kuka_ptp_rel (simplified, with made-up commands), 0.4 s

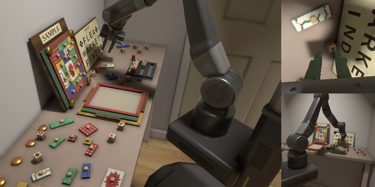R joints -12 39 83 -1 33 58, 663 63 75, 40 8 -91, 63 70 34, 23. Torso joints 370. Camera -216 677 575, 57 -58 -58, -67 -74 7

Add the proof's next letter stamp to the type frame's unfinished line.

PTP_REL {A1 -0.26, A2 2.07, A3 -1.10, A4 -0.15, A5 -1.77, A6 -0.01}
